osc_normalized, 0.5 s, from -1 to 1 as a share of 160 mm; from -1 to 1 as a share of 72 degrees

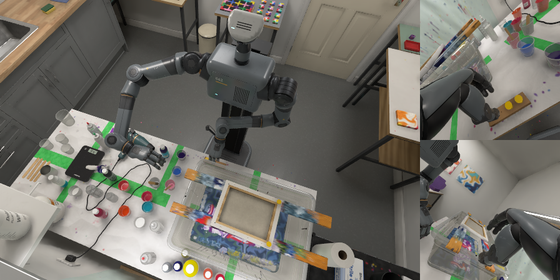R 540 -203 365, 0 63 -77, 1 77 63, 55, tips 17 11 124, 27 82 125, 6 83 125, -16 82 121. L 303 -3 112, -4 3 -100, -99 -10 3, 38, tips 16 -20 123, 26 -74 125, 6 -74 125, -13 -40 67. Base. Camera 804 178 1365, -42 -18 -89, -41 91 1

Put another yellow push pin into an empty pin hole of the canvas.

[0.000, 0.000, 0.000, 0.000, 0.000, 0.000, -0.14, 0.000, 0.000, 0.000, 0.000, 0.000, 0.000, 0.000, 0.000, 0.000, 0.000, 0.000, 0.000, -0.006, -0.040, -0.244, -0.019, -0.027, -0.001, 0.20, 0.000, 0.000, 0.000, 0.000, 0.000, 0.000, 0.000, 0.000, 0.000, 0.000, 0.000, 0.000, 0.000, 0.000, 0.000]
